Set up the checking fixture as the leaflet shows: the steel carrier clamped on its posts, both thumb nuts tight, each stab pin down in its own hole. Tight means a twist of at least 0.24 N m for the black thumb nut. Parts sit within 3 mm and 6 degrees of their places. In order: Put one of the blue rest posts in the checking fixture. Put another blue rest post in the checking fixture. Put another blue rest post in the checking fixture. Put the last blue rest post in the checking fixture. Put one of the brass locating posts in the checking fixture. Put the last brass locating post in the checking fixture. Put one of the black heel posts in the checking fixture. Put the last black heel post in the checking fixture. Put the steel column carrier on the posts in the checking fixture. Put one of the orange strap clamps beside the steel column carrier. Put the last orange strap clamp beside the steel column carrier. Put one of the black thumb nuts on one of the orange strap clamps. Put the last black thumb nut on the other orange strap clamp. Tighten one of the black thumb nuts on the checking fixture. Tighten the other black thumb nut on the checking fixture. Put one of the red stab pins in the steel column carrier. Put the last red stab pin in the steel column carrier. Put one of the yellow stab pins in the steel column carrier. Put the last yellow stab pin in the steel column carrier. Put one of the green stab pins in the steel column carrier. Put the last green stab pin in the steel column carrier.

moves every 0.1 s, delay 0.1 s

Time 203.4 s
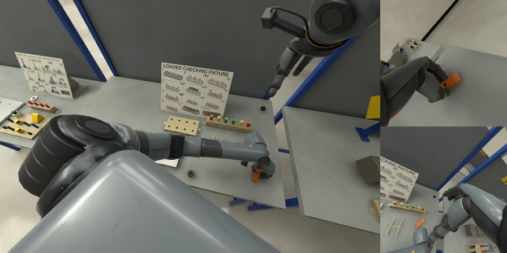C556 R559558329500600501556499583096t517487622i529606623m506607625r482607621e609527247 L585676295500600500418500558018t517470623i525436624m506436624r487459558e481608304

L500460500r500499498e494495513
L500450499e495488522
L500449499501500501500e497486522
L500455499
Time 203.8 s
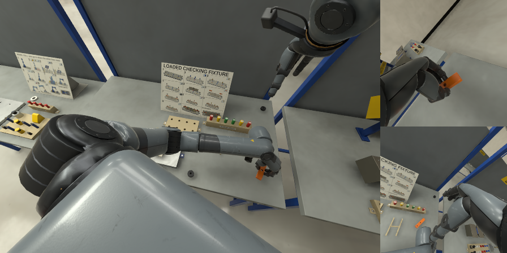C556 R559558329500600501556499583096t517487622i529606623m506607625r482607621e609527247 L585662295501600500418501557018t517470623i525436624m506436624r487458557e479605309

L501466500
L501478500
L500490500
hold
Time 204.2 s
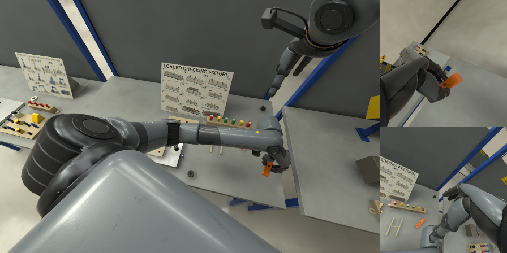C556 R559558329500600501556499583096t517487622i529606623m506607625r482607621e609527247 L585647295500600501418499558018t517470623i525436624m506436624r487458556e479602313

hold
hold
B501500505
B504500516
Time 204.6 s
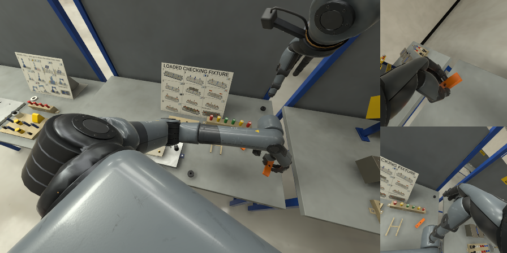C556 R559558329500600501556499583096t517487622i529606623m506607625r482607621e609527247 L585646295500600501418499558018t517470623i525436624m506436624r487458556e479602313

L500499500 B508500532
L499499502 B512501546
R498501505 L498500504 B516501558
B518501566
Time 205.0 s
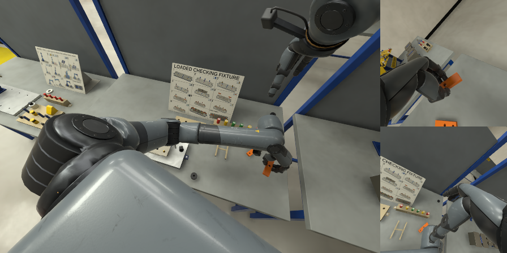C556 R559558329500600501556499583096t517487622i529606623m506607625r482607621e609527248 L585646296500600501418499558018t517470623i525436624m506436624r487458556e478602314

B519501570
R498500499 L499499500 B519501573
R498499498 B519501572
B519501569
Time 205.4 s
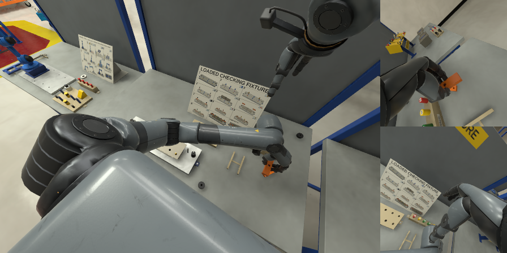C556 R559558329500600501556500583096t517487622i529606623m506607625r482607621e609527243 L585646296500600500418499558018t517470623i525436624m506436624r487458556e480602313

B517501562
B514501552
B511501540
R500499496 L500498497 B507500525
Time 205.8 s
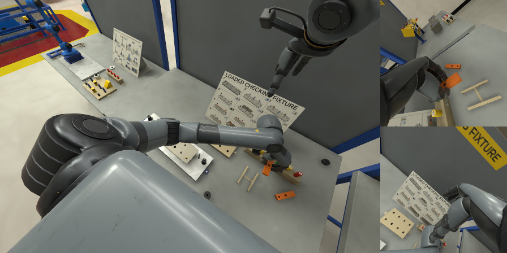C556 R559558329500600500556500583096t517487622i529606623m506607625r482607621e609527244 L585647295500600500418500558018t517470623i525436624m506436624r487458556e479602312

B503500511
R501498495 L501498496
hold
R501500499
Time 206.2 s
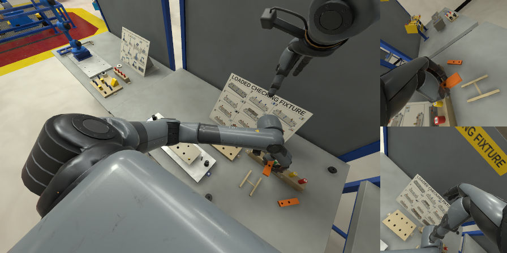C556 R559558329500600501556499583096t517487622i529606623m506607625r482607621e609527247 L585646295500600500418500558018t517470623i525436624m506436624r487458556e479602314

L500500501
hold
hold
hold
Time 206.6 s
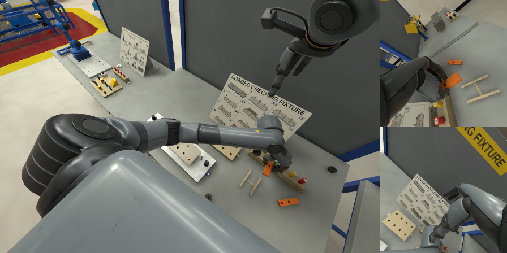C556 R559558329500600501556499583096t517487622i529606623m506607625r482607621e609527246 L585646295500600500418499558018t517470623i525436624m506436624r487458556e479602313

hold
L491499504
L480499511500499500500
L465500520500496500500
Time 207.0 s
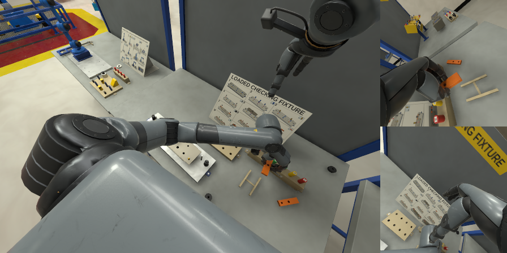C556 R559558329500600501556499583096t517487622i529606623m506607625r482607621e609527247 L583646297500600501418499557018t517470623i525436624m506436624r487458556e477602314

L453500526500492500500
L445500530500487500500
L442499531500483500500
L441500532500481500500
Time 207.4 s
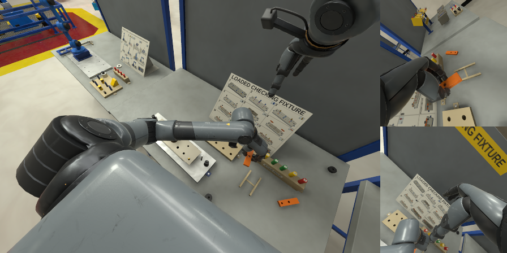C556 R559558329500600501556499583096t517487622i529606623m506607625r482607621e609527247 L563646308500600501411500545018t517470623i525436624m506436624r487458556e458604316

L442500532500480500500
L442500532500480500500e442494482
L442500532500480501500e446490479
L442500532500480501500e449486478
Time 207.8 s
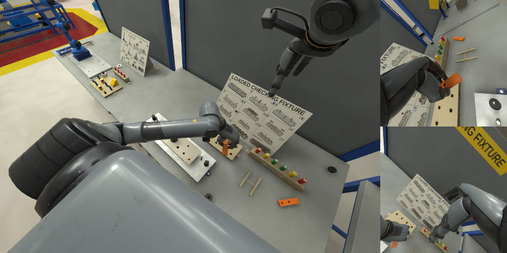C556 R559558329500600501556499583096t517487622i529606623m506607625r482607621e609527247 L538646322500600500401500517018t517470623i525436624m506436624r487458556e431603311

L442500533500480500500e453483477
L442501532500480500500
L442500532500480501500
L442500532500480501500
